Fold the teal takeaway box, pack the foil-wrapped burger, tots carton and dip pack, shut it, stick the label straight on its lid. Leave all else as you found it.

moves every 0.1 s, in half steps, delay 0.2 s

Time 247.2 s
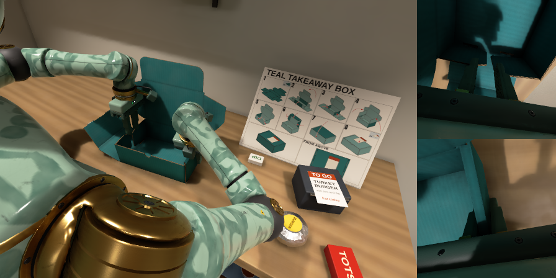C537 R497625383512594533594500466013e533598312 L441610400501600502465502406027e368556397

R504484507
R502492503
hold
hold
hold
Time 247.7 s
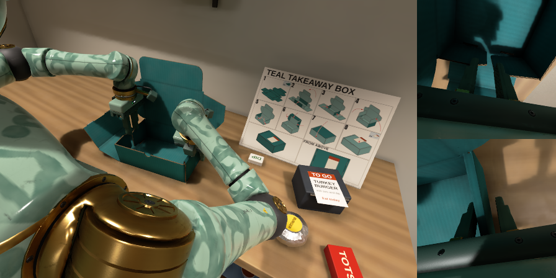C537 R498622384513593536594500467030e534597312 L441610400500600502466502406027e368556397

hold
R502504503498500501480
R501506502
R499506503
R499508503
R501512502
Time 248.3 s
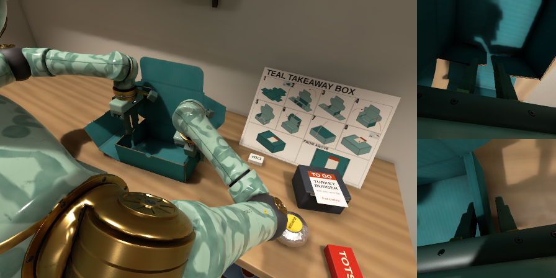C537 R498623384512593535594500467030e533597312 L441610400500600502466502406027e368556397

R504516502
R504520502500500500500
R504520502e492516491
R504520502
hold
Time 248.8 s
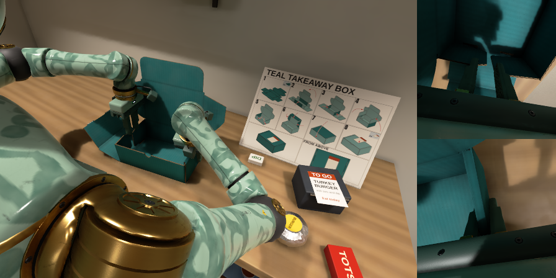C537 R498625384512593535594500467011e532599312 L441610400501600502466502406027e368556397

hold
hold
R503510505503500498495
R503506505503500498495
R503506505504500500495
